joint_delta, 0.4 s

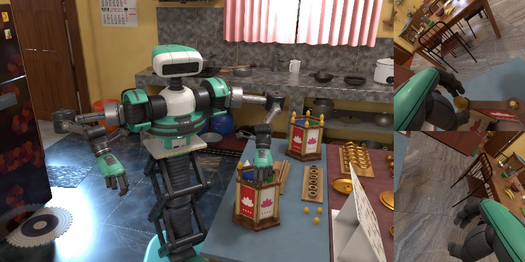R joints 102 104 -89 122 92 -63 3, 397 -400 331, 0 0 -100, 96 26 0, 34, tips 15 22 124, 24 71 125, 6 71 125, -10 40 66, -21 39 60. L joints 79 66 -82 118 70 -49 21, 478 157 244, 5 -4 -100, -81 58 -6, 30, tips 15 -25 124, 23 -70 125, 5 -70 126, -10 -40 66, -21 -39 59. Torso joints 316. Base. Camera 1491 -624 1031, -82 41 -40, 45 89 -2

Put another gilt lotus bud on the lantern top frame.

R500500500500500500500501t500500500i500500500r500500500l501500499 L508502507502514489495506t500505500i501496500m501496500r500500499l500500500 B500500500
